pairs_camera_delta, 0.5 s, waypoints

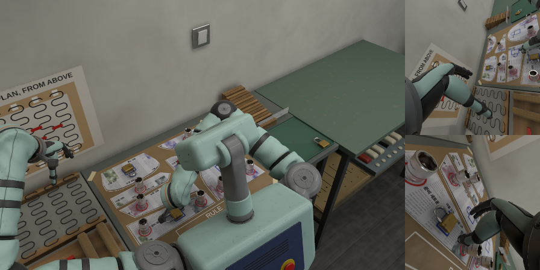R -88 230 1174, 31 58 76, -57 -53 63, 53, tips 13 6 105, 18 72 106, 4 72 105. L -381 89 924, 3 75 66, -13 65 -75, 81, tips 13 10 103, 18 -89 104, 3 -90 105. Base. Camera 1800, -3 -76 -65

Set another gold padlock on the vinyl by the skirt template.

R: position x=+96 y=-83 z=+43 rotation rx=+0.7 ry=+14.7 rz=+12.4 grip=+1 thumb thumb_x=+0 thumb_y=+0 thumb_z=+0 index index_x=+0 index_y=+1 index_z=+0 middle middle_x=+0 middle_y=+0 middle_z=+0 | L: position x=+0 y=-1 z=+1 rotation rx=-0.1 ry=-0.1 rz=+0.1 | base forward=+0 left=+0 turn_left=+0.0
